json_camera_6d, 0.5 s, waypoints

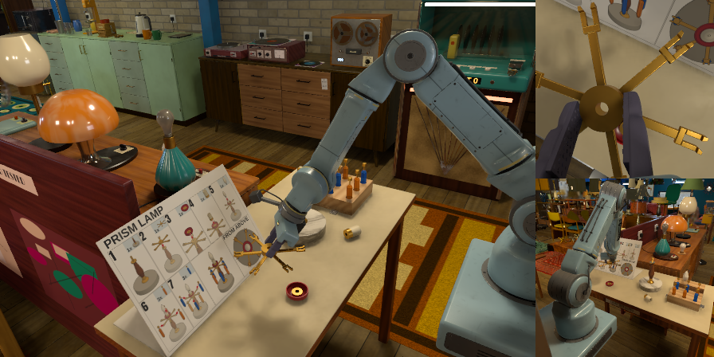R 6 155 990, -52 77 37, -6 -47 88, 37. Camera 760, -6 -88 -47
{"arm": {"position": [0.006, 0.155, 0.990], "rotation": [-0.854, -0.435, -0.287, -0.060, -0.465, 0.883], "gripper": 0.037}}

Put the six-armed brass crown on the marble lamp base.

{"arm": {"position": [0.066, -0.012, 1.090], "rotation": [-0.843, -0.519, -0.144, 0.142, -0.472, 0.870], "gripper": 0.000}}
